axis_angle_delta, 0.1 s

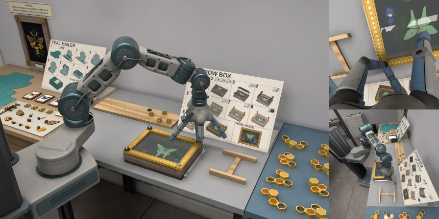R 557 -227 77, 0 0 -100, 67 74 0, 4, tips 0 -12 155, 112 0 148, 0 12 155, -103 0 153. Base. Camera -345 -940 846, 62 62 -48, 69 -72 -4

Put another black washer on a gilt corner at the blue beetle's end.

position: 0.0 0.3 0.6; rotation: -0.04 -0.01 1.00 0.2; gripper: 2.9; thumb: 0.0 -1.3 0.3; index: 1.0 0.0 -0.8; middle: 0.0 1.3 0.3; ring: -1.8 0.0 -1.2
base: 0.0 0.0 0.0
